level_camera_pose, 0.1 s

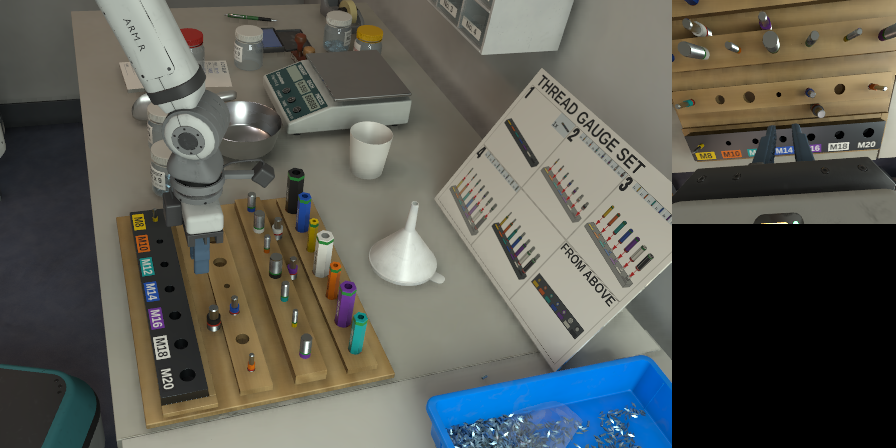R -125 691 743, -1 100 1, 31 1 -95, 22. Base. Camera 782, 7 63 77, 99 -10 0
R469673436499600501531501405022 B500500500

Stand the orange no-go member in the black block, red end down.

R477674424500600500531500405022
